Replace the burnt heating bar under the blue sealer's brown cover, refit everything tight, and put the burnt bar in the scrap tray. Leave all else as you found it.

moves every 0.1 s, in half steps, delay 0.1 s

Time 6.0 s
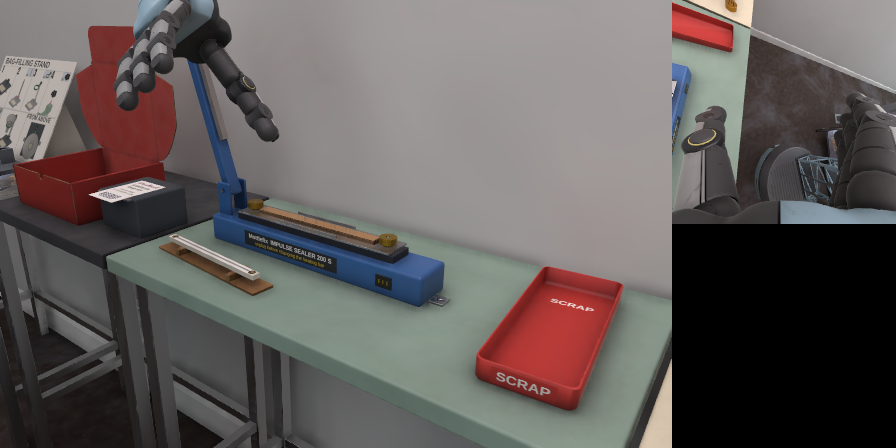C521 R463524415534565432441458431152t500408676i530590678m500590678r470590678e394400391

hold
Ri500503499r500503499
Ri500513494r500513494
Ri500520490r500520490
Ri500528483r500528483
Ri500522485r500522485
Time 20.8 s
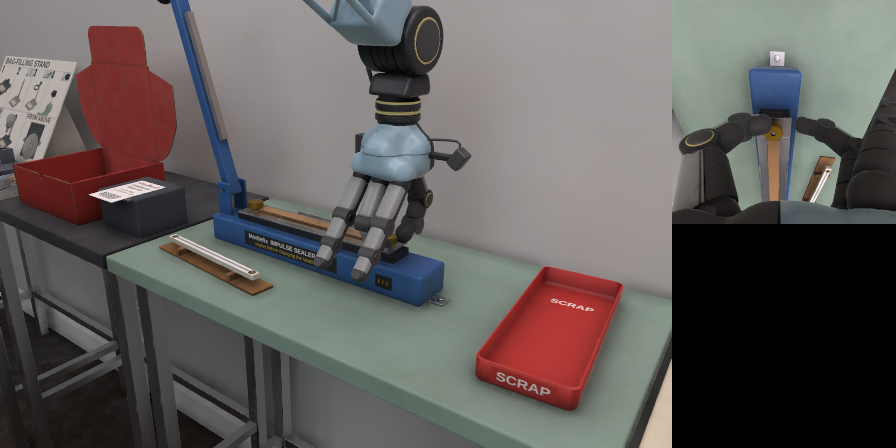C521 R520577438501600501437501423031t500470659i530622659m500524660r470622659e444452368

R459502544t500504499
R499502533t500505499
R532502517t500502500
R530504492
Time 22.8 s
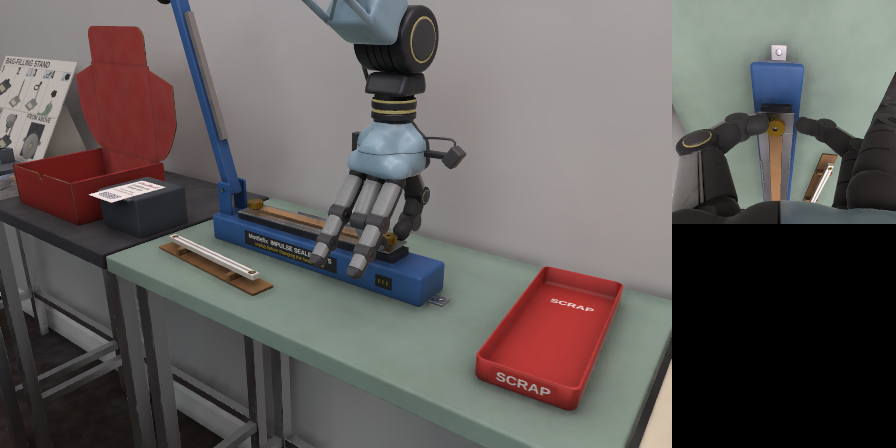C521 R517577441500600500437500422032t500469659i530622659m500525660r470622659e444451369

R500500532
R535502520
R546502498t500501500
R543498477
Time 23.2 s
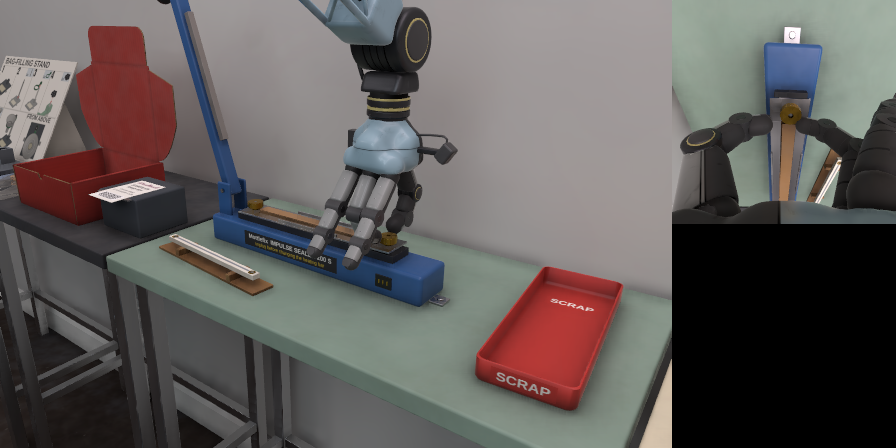C521 R519577445499600500437500422030t500474658i530622659m500528661r470622659e445453373

R547500465t500499500m500494499
R534502465m500492498
R494500467m500496499
R461496472m500499499
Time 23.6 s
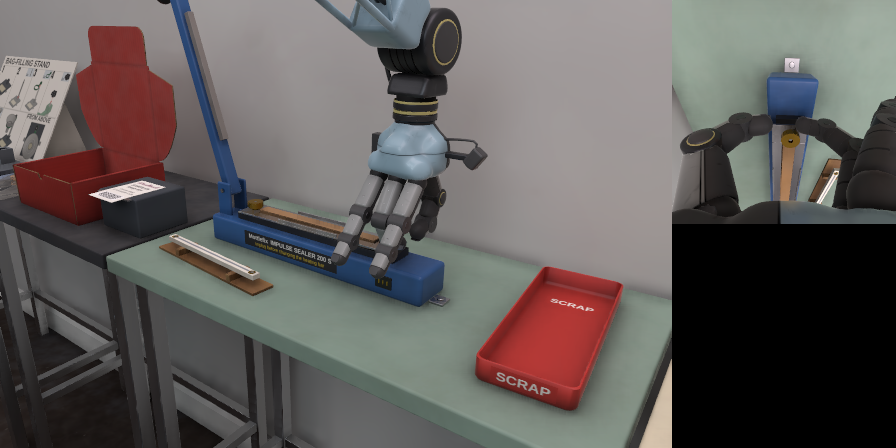C521 R525577437500600500437500422027t500473658i530622659m500524660r470622659e446456370

R451498500m500501500
R457500526
R456502545
R460504543t500505499
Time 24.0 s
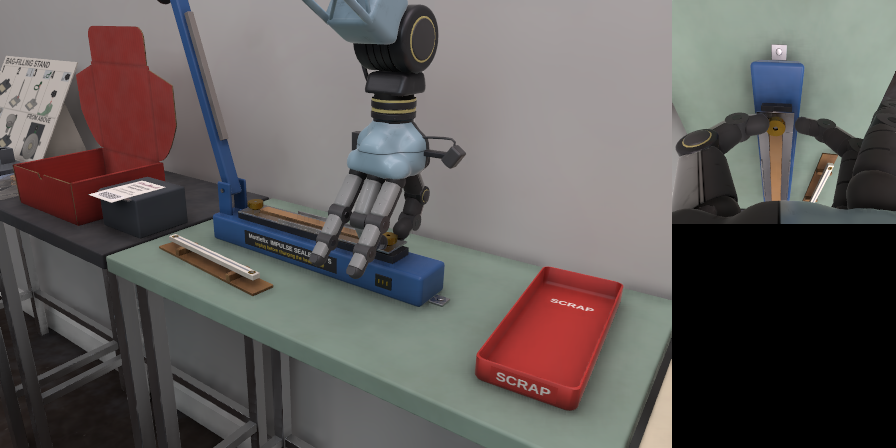C521 R517577441500600500437501422031t500469659i530622659m500524660r470622659e444451369

R501502533
R538500519
R547500496t500501500
R542498476
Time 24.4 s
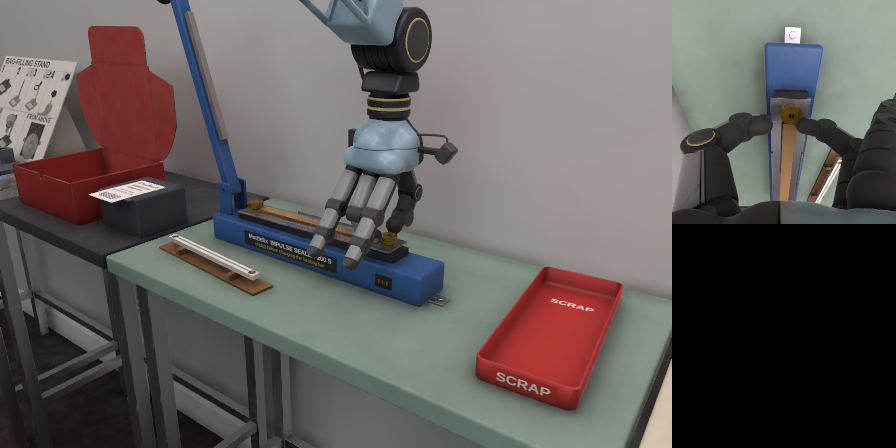C521 R519577445499600500437500422031t500474658i530622659m500528661r470622659e445453373

R547500465t500499500m500494499
R533502467m500493498
R494500467
R461498472m500499499
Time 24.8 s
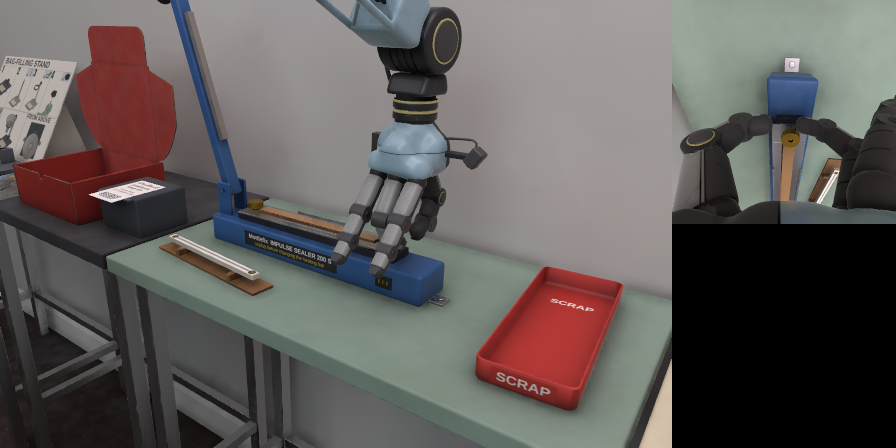C521 R526577438499600500437500422028t500473658i530622659m500524660r470622659e447457371

R452498498
R457500526m500501500
R456502545
R462502544t500505499
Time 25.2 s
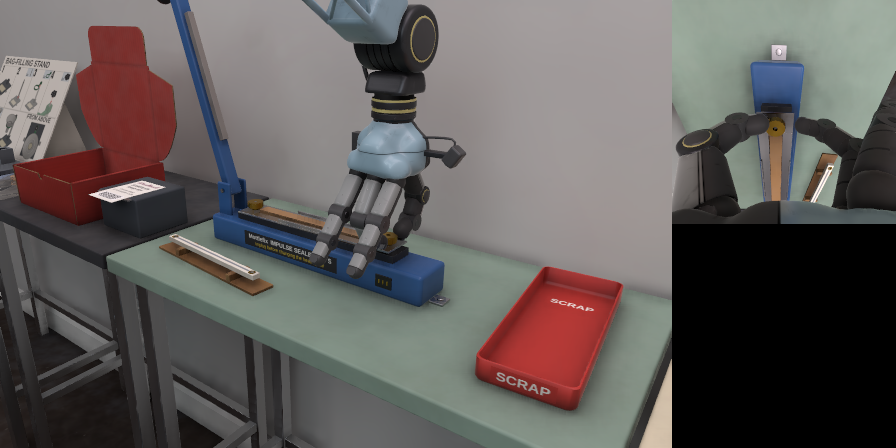C521 R517577441500600500437500422032t500469659i530622659m500524660r470622659e444451369

R501502533t500506498
R536502518t500503499
R546502498t500501500
R542498476t500499500
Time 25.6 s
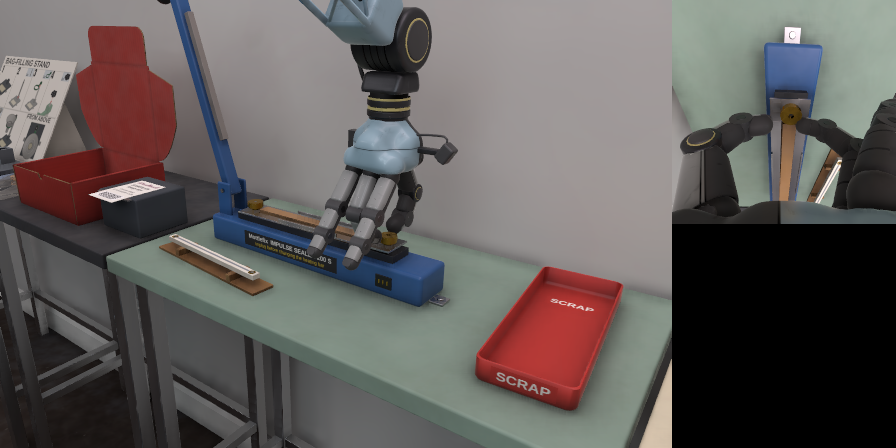C521 R520577445499600500437500422033t500474658i530622659m500530661r470622659e446454373

R547498465m500494499
R534502465m500492498
R494500467m500496499
R461498472m500499500
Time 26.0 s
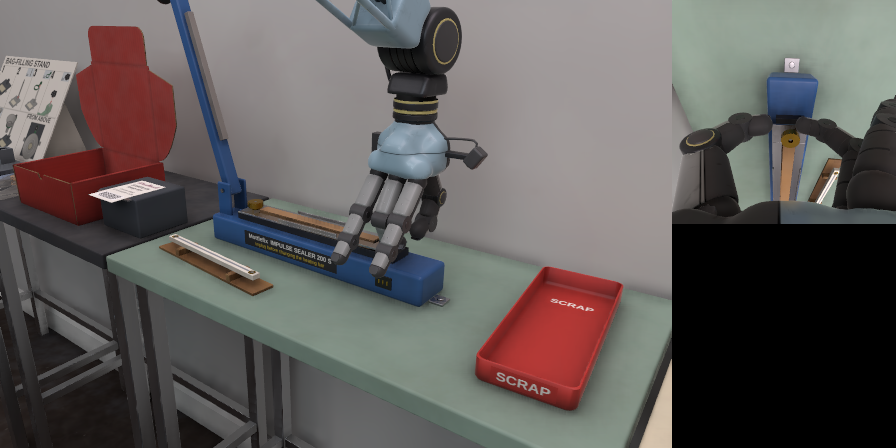C521 R526577438499600500437500422027t500473657i530622659m500524660r470622659e447457371

R452496498m500501500
R456498528
R456502545
R462502544t500505499
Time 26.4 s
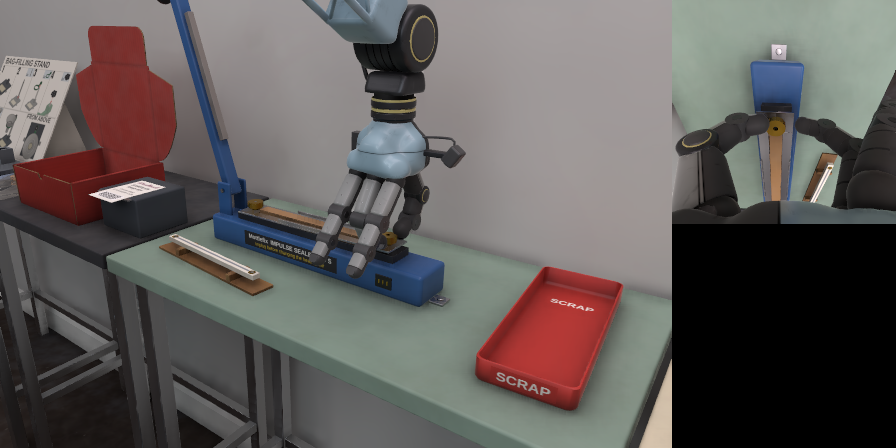C521 R516576441500600500437500422031t500470659i530622659m500524660r470622659e444451369

R503502531t500505499
R538502519t500502500
R546502498
R542498476
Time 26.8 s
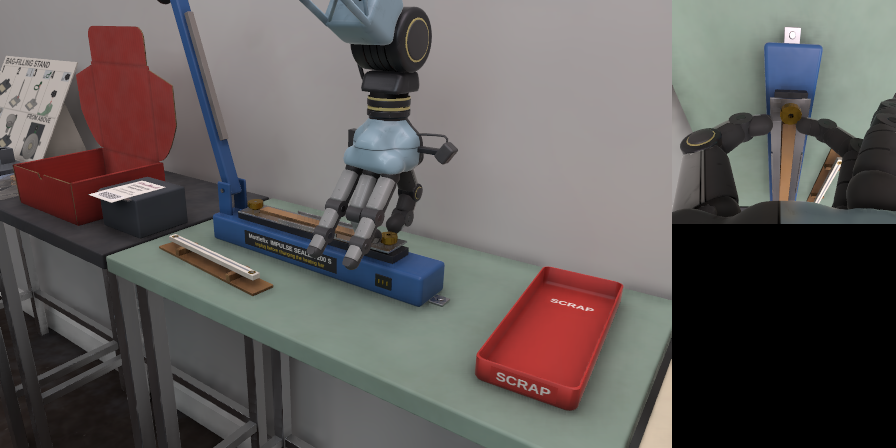C521 R520577445499600500437500422033t500474658i530622659m500530661r470622659e446454373

R544500465m500494499
R533502467m500493499
R494500467m500497500
R462498473m500499500
